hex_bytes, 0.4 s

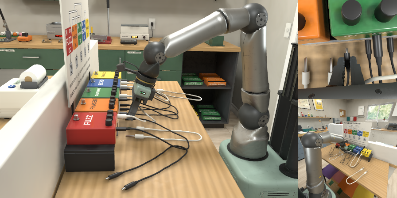R -50 370 824, -34 94 -2, -6 0 100, 10. Camera 409, 1 35 94, 100 -3 0

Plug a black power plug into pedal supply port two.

85280A82D800800800FFF
